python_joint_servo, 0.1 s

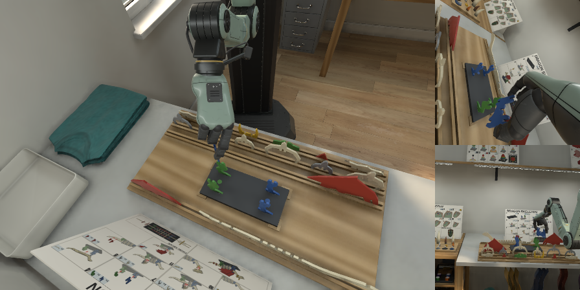R joints 10 12 114 3 -86 -32, 626 -82 190, 9 -29 -95, 95 31 0, 52, tips 19 9 149, 20 106 150, 8 54 76, -13 51 67. Torso joints 720. Base. Camera 936 26 656, -52 -17 -84, -10 99 -14
arm.servo_j([0.167, 0.207, 1.994, 0.058, -1.498, -0.566])
arm.gripper.move(0.052)
arm.move_thumb(0.019, 0.009, 0.149)
arm.move_index(0.020, 0.106, 0.150)
arm.move_middle(0.008, 0.054, 0.076)
arm.move_ring(-0.013, 0.051, 0.067)
torso.move(0.720)
base.move(0.000, 0.000, 0.000)

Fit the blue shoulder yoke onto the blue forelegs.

arm.servo_j([-0.006, 0.273, 1.911, -0.211, -1.495, -0.237])
arm.gripper.move(0.037)
arm.move_thumb(0.020, 0.019, 0.148)
arm.move_index(0.020, 0.096, 0.150)
